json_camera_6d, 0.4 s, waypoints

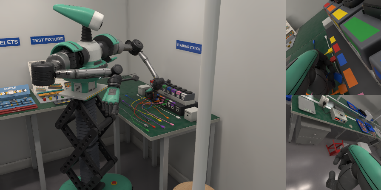R -128 103 1286, 0 95 32, -11 32 -94, 8, tips 18 30 107, 18 64 108, 6 44 74, -10 40 66, -21 39 60. L 80 42 2146, 3 91 42, 52 35 -78, 0, tips 11 -42 106, 19 -52 108, 7 -44 68, -10 -41 60, -22 -40 55. Base. Camera 763, 0 -95 -32
{"right": {"position": [-0.128, 0.103, 1.286], "rotation": [0.993, 0.036, -0.109, -0.115, 0.318, -0.941], "gripper": 0.008, "thumb": [0.018, 0.030, 0.107], "index": [0.018, 0.064, 0.108], "middle": [0.006, 0.044, 0.074], "ring": [-0.010, 0.040, 0.066], "little": [-0.021, 0.039, 0.060]}, "left": {"position": [0.080, 0.042, 2.146], "rotation": [0.853, -0.244, 0.461, 0.521, 0.345, -0.781], "gripper": 0.000, "thumb": [0.011, -0.042, 0.106], "index": [0.019, -0.052, 0.108], "middle": [0.007, -0.044, 0.068], "ring": [-0.010, -0.041, 0.060], "little": [-0.022, -0.040, 0.055]}, "base": [0.000, 0.000, 0.000]}

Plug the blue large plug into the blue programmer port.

{"right": {"position": [-0.128, 0.104, 1.286], "rotation": [0.993, 0.037, -0.109, -0.115, 0.318, -0.941], "gripper": 0.008, "thumb": [0.018, 0.030, 0.107], "index": [0.017, 0.063, 0.108], "middle": [0.006, 0.044, 0.074], "ring": [-0.010, 0.040, 0.066], "little": [-0.021, 0.039, 0.060]}, "left": {"position": [0.066, 0.046, 2.136], "rotation": [0.853, -0.243, 0.461, 0.520, 0.345, -0.781], "gripper": 0.000, "thumb": [0.018, -0.047, 0.104], "index": [0.020, -0.047, 0.105], "middle": [0.007, -0.044, 0.070], "ring": [-0.010, -0.041, 0.062], "little": [-0.021, -0.039, 0.056]}, "base": [0.000, 0.000, 0.000]}
